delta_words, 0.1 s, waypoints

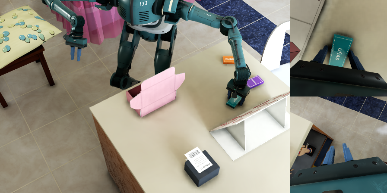R -457 1396 1405, -17 87 -47, -94 0 34, 26. L 417 1523 1174, 0 100 0, -77 0 64, 65. Base. Camera 1536, -4 78 62, 100 5 0

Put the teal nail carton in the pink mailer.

R right 0 tipaway 0 L up 1 tipaway 0 close 3 B500500500
